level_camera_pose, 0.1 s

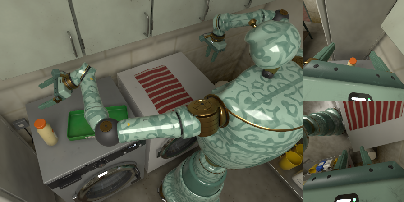R 358 719 881, 0 100 0, -45 0 89, 38. L -420 673 537, -88 38 -27, -29 0 96, 105. Base. Camera 1105, 4 79 62, 100 -5 0
R589680470500600500455500589038 L395668384412538473471500596105 B500500500

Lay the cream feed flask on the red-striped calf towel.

R589685470 L395673384
